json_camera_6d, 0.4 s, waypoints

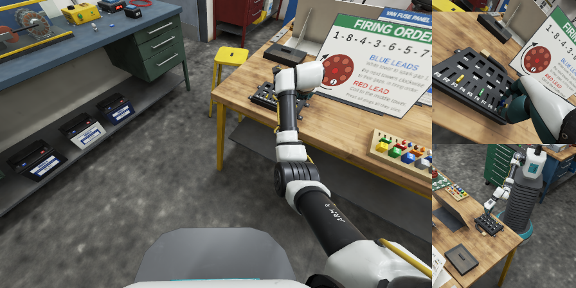R 326 -172 711, 2 56 83, 57 -69 45, 5, tips 15 34 124, 16 61 125, 7 45 63, -10 43 56, -22 42 51. Base. Camera 530, 0 -59 -81
{"arm": {"position": [0.326, -0.172, 0.711], "rotation": [-0.824, -0.459, 0.331, 0.566, -0.688, 0.454], "gripper": 0.005, "thumb": [0.015, 0.034, 0.124], "index": [0.016, 0.061, 0.125], "middle": [0.007, 0.045, 0.063], "ring": [-0.010, 0.043, 0.056], "little": [-0.022, 0.042, 0.051]}, "base": [0.000, 0.000, 0.000]}

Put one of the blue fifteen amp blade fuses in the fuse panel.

{"arm": {"position": [0.326, -0.172, 0.712], "rotation": [-0.824, -0.459, 0.331, 0.566, -0.688, 0.454], "gripper": 0.000, "thumb": [0.019, 0.063, 0.111], "index": [0.021, 0.032, 0.111], "middle": [0.007, 0.045, 0.063], "ring": [-0.010, 0.043, 0.056], "little": [-0.022, 0.042, 0.051]}, "base": [0.000, 0.000, 0.000]}
